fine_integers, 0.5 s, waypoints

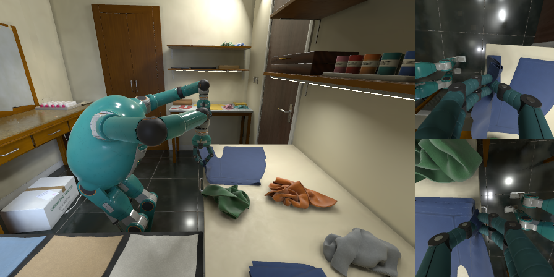R 477 -180 910, -1 0 -100, -100 -2 1, 0, tips 0 -18 143, 12 -4 144, -12 -5 144. L 481 230 1003, -1 1 -100, 100 2 -1, 0, tips 0 17 143, 12 5 144, -12 5 144. Base. Camera 494 -1001 1347, 1 93 -36, 100 -1 1
47681,-17976,90985,22352,-21967,-92,0,0,-1846,14345,1152,-395,14411,-1151,-467,14395,48089,23004,100326,-21873,-22371,3,0,0,1743,14284,1152,491,14361,-1151,531,14368,0,0,0

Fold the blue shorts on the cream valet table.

47877,-17991,90888,22339,-21960,-113,0,0,481,13228,1152,-2021,13371,-1152,-2153,13352,48311,23012,100191,-21865,-22358,29,0,0,-526,13183,1152,2069,13358,-1151,2090,13420,9815,213,20
